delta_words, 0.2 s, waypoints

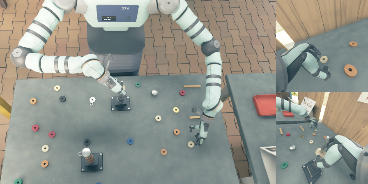R 20 953 470, 38 88 27, 58 0 -81, 16, tips 15 18 91, 14 57 92, 5 37 56. L 376 1103 291, -45 88 -12, -26 0 97, 29, tips 13 -11 91, 13 -68 91, 5 -36 62. Base. Camera 1142, 9 90 43, 100 -10 0

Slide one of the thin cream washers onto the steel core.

R right 1 down 47 tipaway 0 close 4t499502499i501497499m500500500 L right 0t499500500i500500500m500500499 B500500500
